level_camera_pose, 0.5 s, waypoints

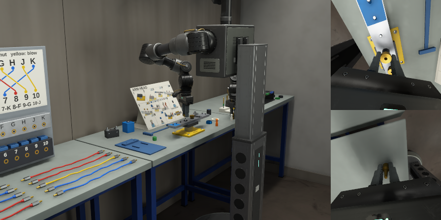R 485 597 2413, 0 100 0, 79 0 -61, 17. L 119 488 2049, 0 100 0, -38 0 93, 28. Base. Camera 613, 0 22 98, 100 1 0
R621649853500600500579500439017 L530622762500600500462500593028 B500500500

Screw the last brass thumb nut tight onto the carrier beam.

R621649853500600500579500439000 L530624762499600500462500593000
